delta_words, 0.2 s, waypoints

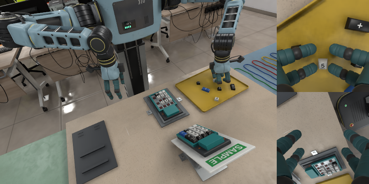R -145 408 425, 0 100 0, 4 0 100, 70, tips 19 -43 131, 19 43 131, -19 43 131, -19 -43 131. L 352 535 548, 18 98 -1, -7 1 -100, 17, tips 19 16 109, 19 -17 109, -19 -16 109, -19 16 109. Base. Camera 543, -9 72 69, 99 13 0

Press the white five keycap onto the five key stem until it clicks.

R right 0t500499499i500501500m500500500r500500500 L right 0 close 9t500495500i500505500m500505500r500495500 B500500500
